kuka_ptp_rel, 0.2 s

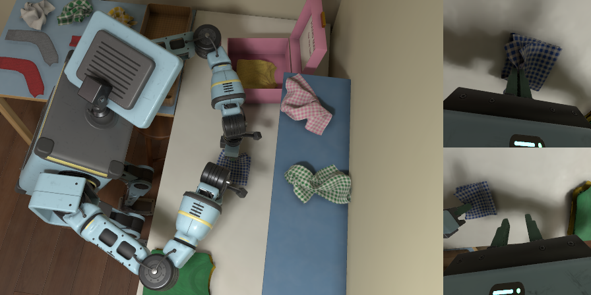R joints 120 34 -81 107 94 -93 74, 480 -107 944, 0 11 -99, 0 -99 -11, 34. L joints 125 27 -107 99 93 -70 70, 508 89 828, 1 -9 -100, -1 -100 9, 3. Torso joints 367. Base. Camera 578 -639 2399, -7 43 -90, 99 13 -1

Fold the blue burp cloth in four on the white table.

R: PTP_REL {A1 -0.14, A2 0.04, A3 -0.07, A4 0.03, A5 -0.09, A6 0.10, A7 -0.02}
L: PTP_REL {A1 -0.62, A2 1.04, A3 -1.57, A4 0.16, A5 0.09, A6 3.53, A7 -1.11}
L: GRIP(4.1)
SET_torso({t1 1.0})
